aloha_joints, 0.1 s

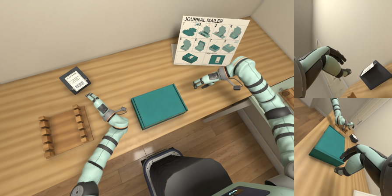R joints 45 54 -20 97 119 -93 -9, 510 -214 172, 3 9 -100, 31 95 9, 30, tips 13 18 104, 18 60 105, 3 60 105. L joints 51 49 -64 86 -11 -97 140, 651 330 139, 78 45 -44, -37 -22 -90, 26, tips 13 -20 104, 17 -59 105, 3 -58 105. Torso joints 246. Base. Camera 341 211 774, 31 -21 -93, -36 -93 9
[0.888, 0.855, -1.121, 1.494, -0.191, -1.697, 2.439, 0.32, 0.013, -0.020, 0.104, 0.017, -0.059, 0.105, 0.003, -0.058, 0.105, 0.789, 0.940, -0.344, 1.694, 2.074, -1.621, -0.157, 0.37, 0.013, 0.018, 0.104, 0.018, 0.060, 0.105, 0.003, 0.060, 0.105, 0.246, 0.000, 0.000, 0.000]

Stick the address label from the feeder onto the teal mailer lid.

[0.887, 0.856, -1.120, 1.492, -0.191, -1.691, 2.440, 0.32, 0.013, -0.020, 0.105, 0.017, -0.059, 0.105, 0.003, -0.058, 0.105, 0.793, 0.938, -0.347, 1.693, 2.072, -1.622, -0.154, 0.36, 0.013, 0.018, 0.104, 0.018, 0.060, 0.105, 0.003, 0.060, 0.105, 0.246, 0.001, 0.003, -0.003]
